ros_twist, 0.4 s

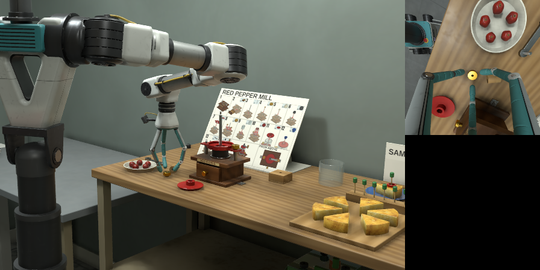R 535 -193 32, 0 0 -100, 87 -49 0, 44, tips 0 -29 199, 24 14 199, -24 14 199. Base. Camera -1251 -803 566, 94 25 -21, 26 -96 1

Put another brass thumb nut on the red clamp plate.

twist: {linear: {x: 0.000, y: -0.001, z: -0.027}, angular: {x: 0.00, y: 0.00, z: 0.00}}
gripper: {position: 0.037}
thumb: {thumb_x: 0.000, thumb_y: 0.009, thumb_z: -0.001}
index: {index_x: -0.012, index_y: -0.006, index_z: -0.001}
middle: {middle_x: 0.011, middle_y: -0.007, middle_z: -0.001}
cmd_vel: {linear: {x: 0.000, y: 0.000}, angular: {z: 0.000}}
